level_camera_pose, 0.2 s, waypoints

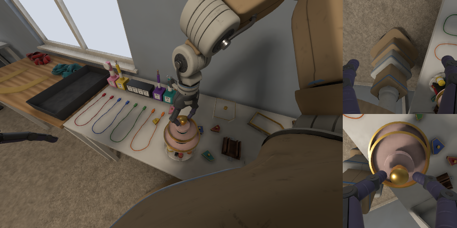R 49 364 260, 1 100 0, 81 -1 58, 40, tips 0 -29 146, 0 28 147. L -339 290 70, 0 100 0, 20 0 98, 126, tips 0 75 146, 0 -74 147. Base. Head -29 52. Camera 612, 0 79 62, 100 0 0
R512591315501600500581499558040t500500500i500500500 L415573267500600500520500598126t500500500i500500500 B500500500 E500500

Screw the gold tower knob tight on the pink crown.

R512591315501600500542499591039 L415573267500600500521500598126 B500500501 E503499
